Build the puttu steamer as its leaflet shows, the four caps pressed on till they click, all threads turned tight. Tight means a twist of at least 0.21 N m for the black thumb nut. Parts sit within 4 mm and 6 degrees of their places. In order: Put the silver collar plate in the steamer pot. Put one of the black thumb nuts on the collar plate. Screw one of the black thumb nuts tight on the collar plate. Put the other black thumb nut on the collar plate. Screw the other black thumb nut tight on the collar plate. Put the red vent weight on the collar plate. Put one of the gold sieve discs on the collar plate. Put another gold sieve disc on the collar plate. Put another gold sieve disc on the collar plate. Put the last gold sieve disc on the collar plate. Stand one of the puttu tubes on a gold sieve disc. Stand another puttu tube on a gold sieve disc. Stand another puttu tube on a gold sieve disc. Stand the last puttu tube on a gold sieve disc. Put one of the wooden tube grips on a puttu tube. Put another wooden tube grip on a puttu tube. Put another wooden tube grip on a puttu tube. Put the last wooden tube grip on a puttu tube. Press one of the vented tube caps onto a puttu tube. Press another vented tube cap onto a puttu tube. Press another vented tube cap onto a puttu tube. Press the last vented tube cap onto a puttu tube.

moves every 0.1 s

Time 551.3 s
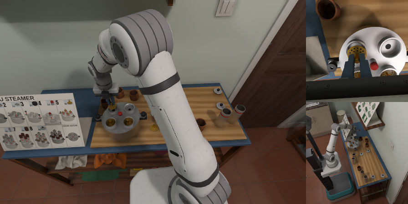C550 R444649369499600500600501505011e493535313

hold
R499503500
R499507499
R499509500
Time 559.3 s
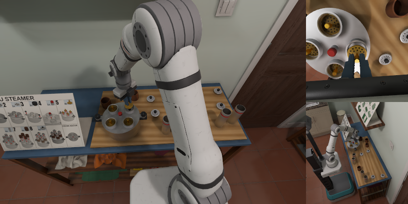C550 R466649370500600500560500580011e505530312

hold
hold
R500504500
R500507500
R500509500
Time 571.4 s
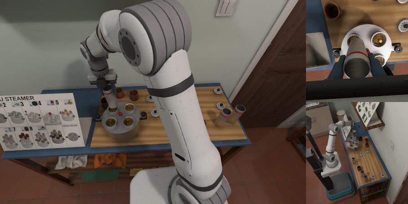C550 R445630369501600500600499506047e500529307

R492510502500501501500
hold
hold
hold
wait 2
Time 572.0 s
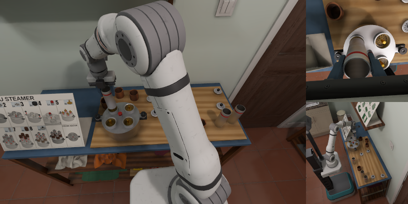C550 R443632369501600500600499505047e498531308

R500504499
R500508499
R500509499
R500508499
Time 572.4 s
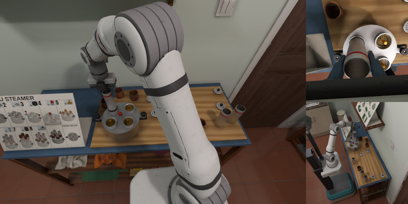C550 R443634369501600500600499505047e497531309

R500508499
R500510500
R500511500
R501510500
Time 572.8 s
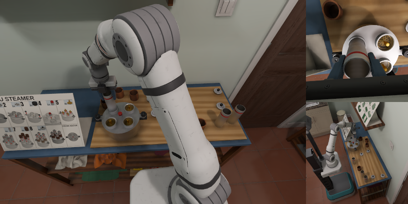C550 R443639369501600500600499505047e496532310

R500507499
R500504500
hold
hold
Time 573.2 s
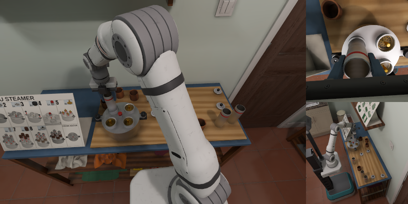C550 R443640369501600499600499505047e495533311

R500502500500500500513
hold
hold
hold
hold
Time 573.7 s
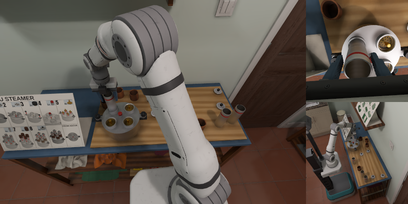C550 R443641369501600499600499505060e495533311

hold
hold
hold
R500483500
R500465500
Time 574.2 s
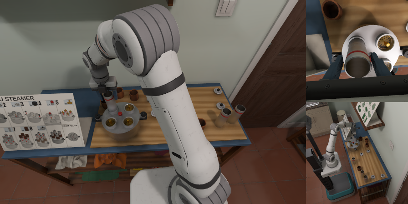C550 R443637369501600500600499505060e496532310

R500450500
R503447499
R513449497
R527457492
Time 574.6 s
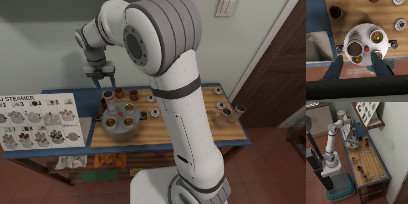C550 R445618368500600500600500505060e502527304

R542476488
R550495486500500500508
R553511485
R553517485
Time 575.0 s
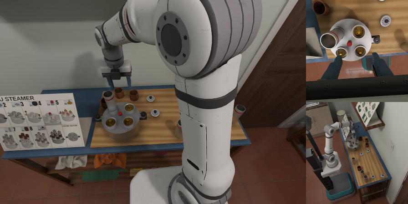C550 R466615362500600500600500505068e514520294

R553520485
R552520486
R552520486
R551521485
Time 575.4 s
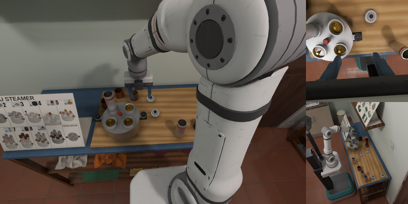C550 R487624357500600500600500505068e523517287

R551521485
R552521486
R552520486
R552521485
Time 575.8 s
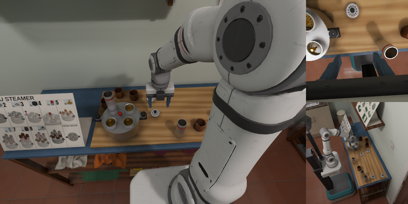C550 R508632351500600500600500505068e528516282

R551521485
R551522486
R549523487
R545524488
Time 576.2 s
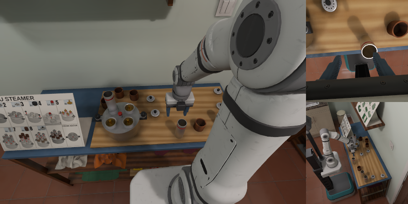C550 R528641345500600500600500505068e532516281

R532523491
R518521495
R507513499
hold
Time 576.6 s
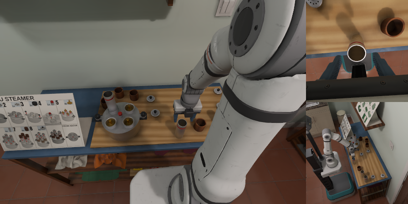C550 R535648343500600500600500505068e534517286

R500500500500500500500
hold
hold
R500506500
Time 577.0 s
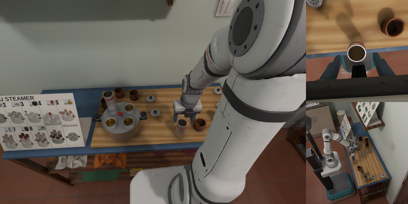C550 R535648343500600500600500505068e534517287

R499513500
R499520500
R499524500
R500525499
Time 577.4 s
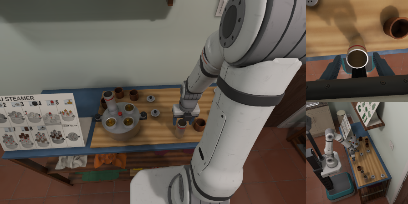C550 R535657343500600500600500505068e534518294

R500522500
R500518500
R500514500
R500508499
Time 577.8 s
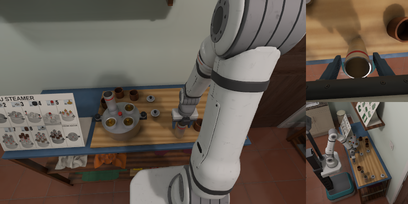C550 R535664343500600500600500505068e534521303

hold
hold
R500500500500499500466
hold
